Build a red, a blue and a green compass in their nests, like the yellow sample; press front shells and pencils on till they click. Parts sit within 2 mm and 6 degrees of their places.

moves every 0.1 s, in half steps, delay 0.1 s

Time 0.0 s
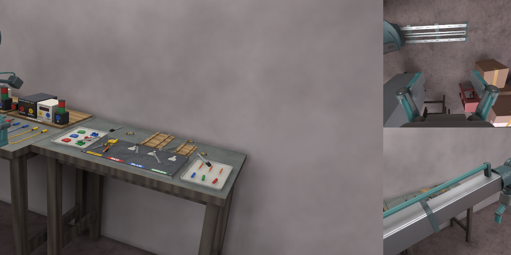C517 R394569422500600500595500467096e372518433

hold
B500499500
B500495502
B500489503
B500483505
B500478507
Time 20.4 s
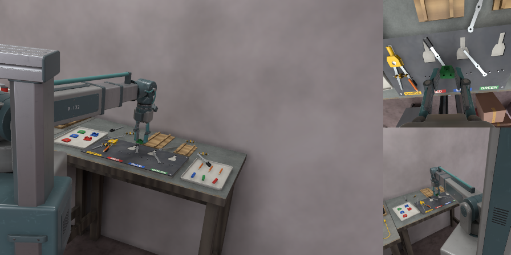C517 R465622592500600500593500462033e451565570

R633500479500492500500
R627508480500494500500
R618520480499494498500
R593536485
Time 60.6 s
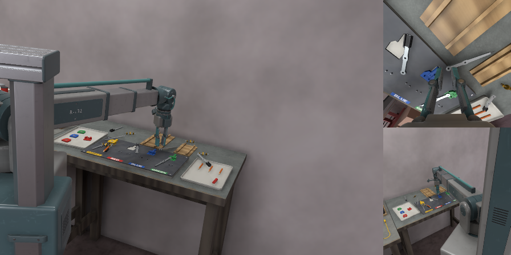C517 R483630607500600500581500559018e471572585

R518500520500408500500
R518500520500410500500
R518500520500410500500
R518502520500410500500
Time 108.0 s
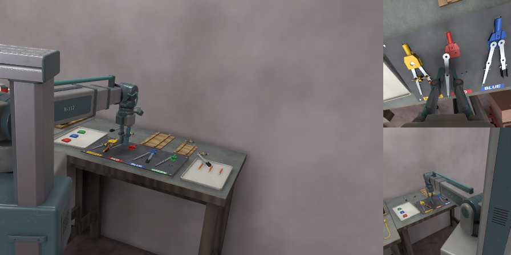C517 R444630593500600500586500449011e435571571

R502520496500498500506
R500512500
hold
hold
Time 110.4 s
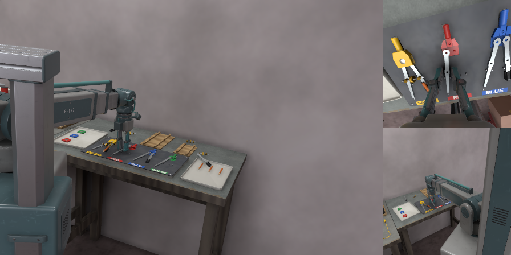C517 R443634591503600504588499452019e433575565

R500500500500500500489
hold
hold
hold
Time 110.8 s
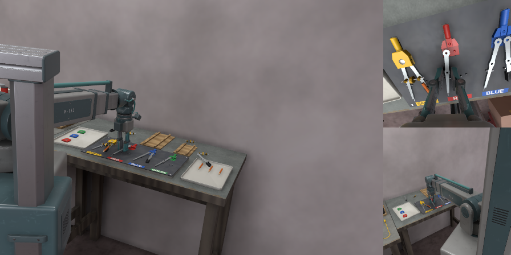C517 R443634591503600504588499452013e433575565

hold
hold
R500500500500500500497
hold
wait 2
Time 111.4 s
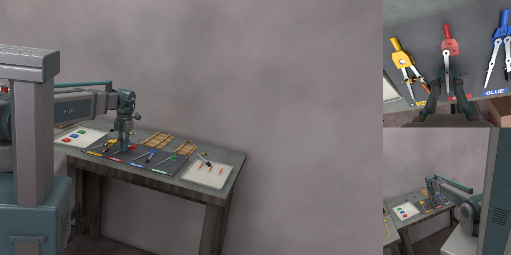C517 R443634591503600504588499452010e433575565

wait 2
R500494500
R500488500
R500486500497502502500
R500492500495504503500
R500498500493504504500
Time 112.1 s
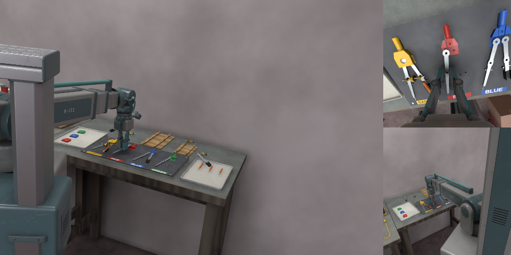C517 R443633591503600503588499452010e433574565

R500502500
hold
R500502500498500501500
hold
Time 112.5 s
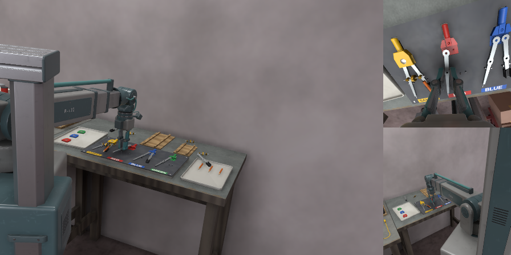C517 R443633591501600500587499450010e434574567

hold
hold
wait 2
R500502500501502502500
R499506498
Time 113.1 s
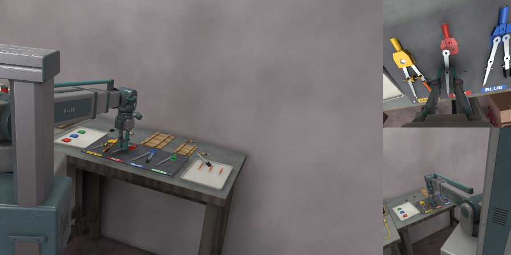C517 R443633591500600500587499450010e434574567

R499508498
R500508500501500502500
R500508500
R500508500
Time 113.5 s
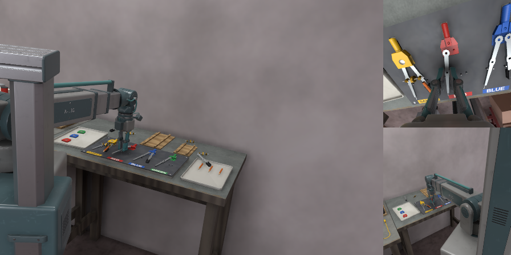C517 R443634590499600500586501450010e435575567

R500508500
R500506500
hold
hold
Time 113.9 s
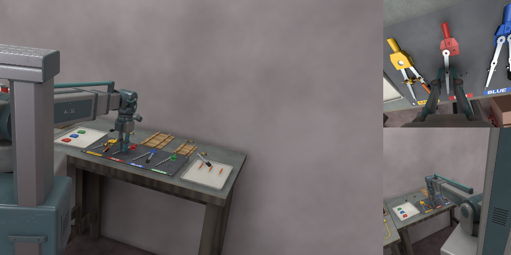C517 R443635590499600501586501450010e435576567

R500502500500500500508
R500500500
hold
hold
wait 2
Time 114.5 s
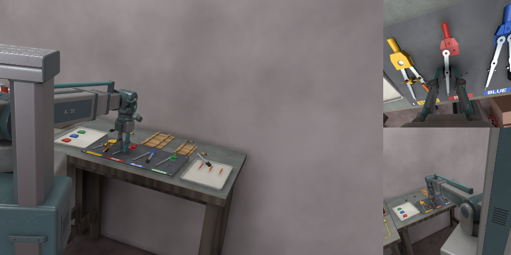C517 R443635590499600501586501450018e435576567

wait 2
R500492500
R499484503
R495470519
R487464542
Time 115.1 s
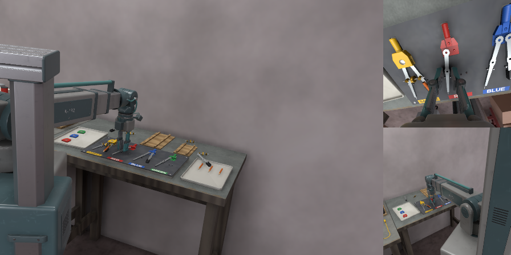C517 R443634591499600500586501450018e435575567

R478470578500498500500
R470482605
R467494623500496500500
R464498629
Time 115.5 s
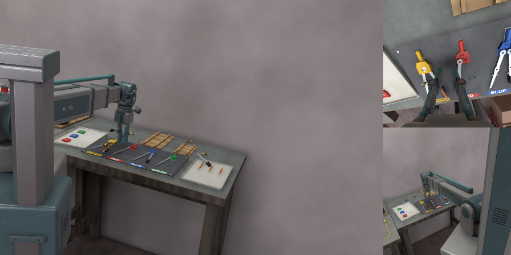C517 R439629604499600500587501451019e433571577

R464500629500496500500
R464500629
R464500629
R464500629500498500500
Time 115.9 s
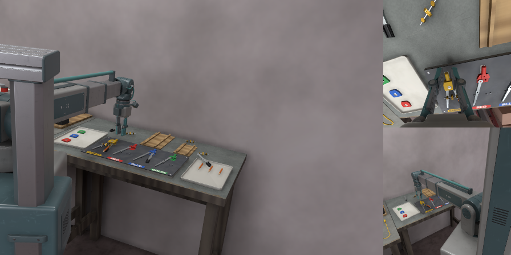C517 R433629626499600500588500452019e428571599

R462500630502496499500
R464500629
R464500625502496499500
R466502617
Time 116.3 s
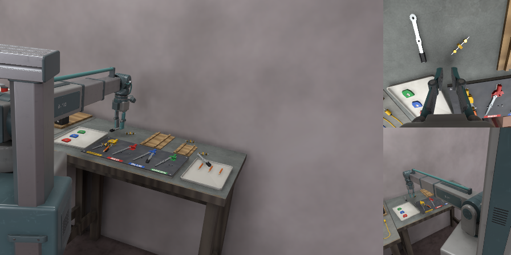C517 R427629648500600500589500454018e423571621

R472510599500498500500
R477520580500498500500
R486526552
R493526527
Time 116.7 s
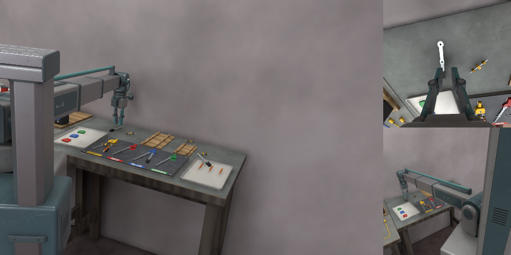C517 R422631665500600500589500455019e419572639

R497518511
R499512503
hold
hold
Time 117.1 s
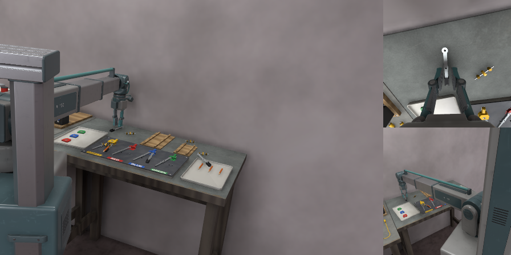C517 R422634667500600500589500455019e418575642

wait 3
R498506501
R497510502498500501500
R495518503
R497520502
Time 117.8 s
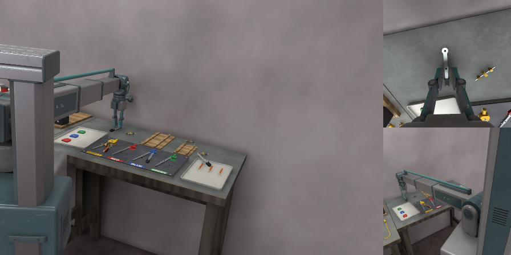C517 R422635667500600500589500455019e418576642

R498520501
R500514500
R500508500
R500504500
